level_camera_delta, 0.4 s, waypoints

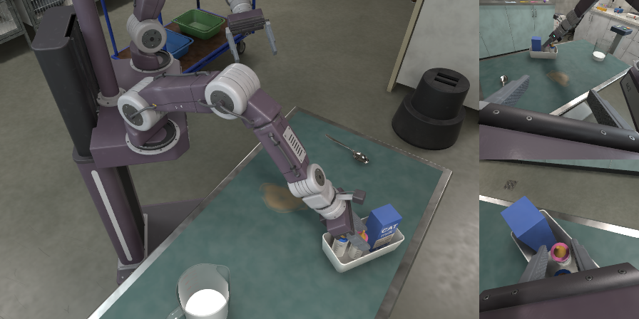R 313 840 531, 63 77 -6, -9 0 -100, 44. L 50 633 1063, 25 46 -85, -97 10 -23, 110. Camera 929, 0 72 69, 100 0 0

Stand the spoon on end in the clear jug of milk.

R482417515501502496500 L500500500500500500500
